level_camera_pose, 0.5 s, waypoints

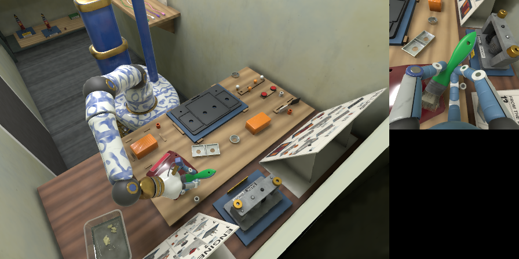R -16 711 342, 70 58 40, 28 29 -91, 9, tips 0 -25 146, 4 5 145, -6 4 144. Base. Camera 1574, -2 79 62, 100 2 0
R496678335570558540528529409009t500500500i500500500m500500500 B500500500

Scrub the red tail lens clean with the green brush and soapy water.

R501682331571558540528529408039t500536478i464476458m535478461
